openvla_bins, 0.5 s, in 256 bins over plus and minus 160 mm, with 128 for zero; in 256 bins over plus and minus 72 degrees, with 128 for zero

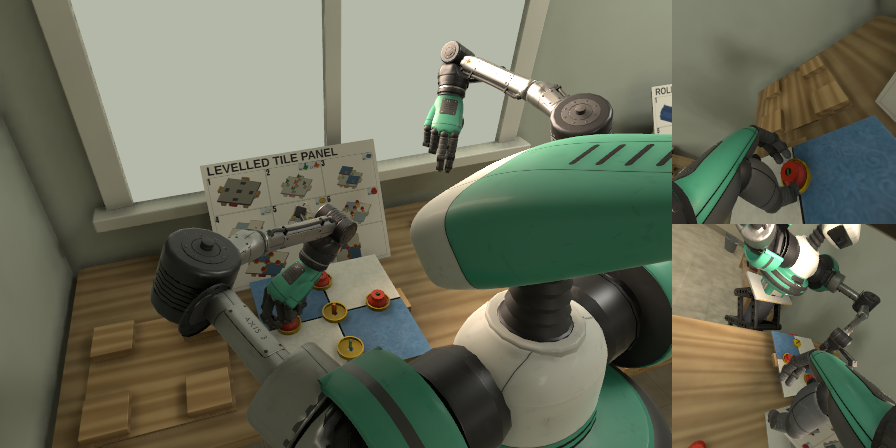R 246 -142 1061, 0 80 60, -31 58 -76, 42, tips 15 18 124, 23 75 125, 6 75 125, -10 40 66, -22 39 59. L -97 181 947, -1 79 61, 84 -33 44, 36, tips 15 -21 124, 24 -72 126, 6 -72 125, -10 -41 66, -21 -39 60. Base. Camera 798, 0 -80 -60

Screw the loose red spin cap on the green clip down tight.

128 128 128 128 128 128 111 128 128 128 128 128 128 128 128 128 128 128 128 128 128 128 128 131 129 128 130 130 62 128 124 128 128 135 128 128 134 128 128 128 128 128 128 128 128 128 128
